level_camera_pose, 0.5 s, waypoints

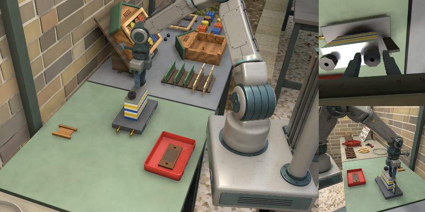R -44 792 1229, 0 100 0, 36 0 93, 44. Base. Camera 944, 3 60 80, 100 -5 0
R489698557500600500536500593044 B500500500

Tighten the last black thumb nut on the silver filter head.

R489698557500600500559500581000
